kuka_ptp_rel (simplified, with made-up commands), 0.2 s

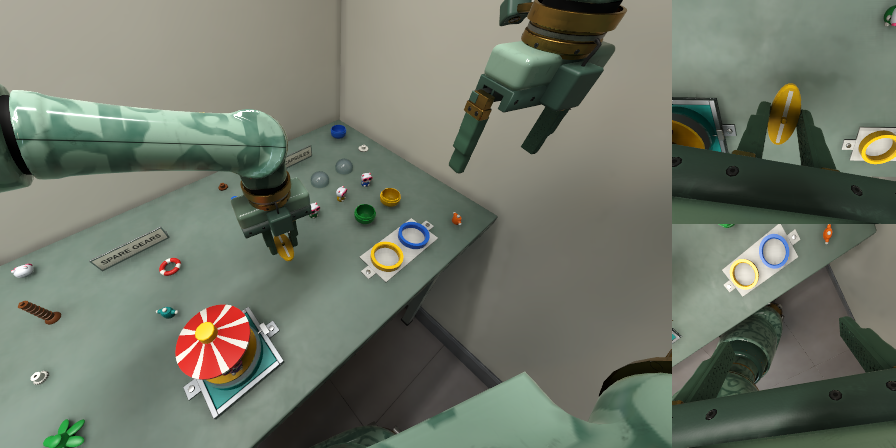R joints 146 72 -108 123 161 -129 98, 382 -326 291, 0 0 -100, 0 -100 0, 110. L joints 115 3 -113 87 129 -81 109, 481 -32 98, -1 -1 -100, 13 -99 0, 29. Torso joints 247. Base. Head -20 50. Camera 178 -27 496, 60 -22 -77, -34 -94 0

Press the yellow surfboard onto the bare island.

L: PTP_REL {A1 0.06, A2 0.02, A3 0.03, A4 0.03, A5 0.07, A6 -0.06, A7 0.01}
L: GRIP(0.0)
